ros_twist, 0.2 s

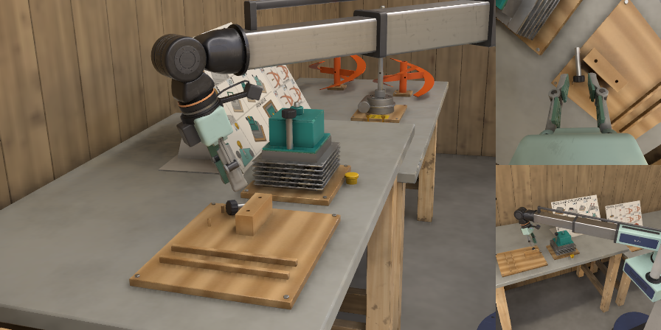R 622 650 68, -25 -25 -94, -71 71 0, 33. Base. Camera 208 1633 446, 34 -88 -32, -94 -35 -4

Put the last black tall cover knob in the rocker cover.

twist: {linear: {x: 0.000, y: 0.000, z: -0.002}, angular: {x: 0.00, y: 0.00, z: 0.00}}
gripper: {position: 0.033}
cmd_vel: {linear: {x: 0.000, y: 0.000}, angular: {z: 0.00}}
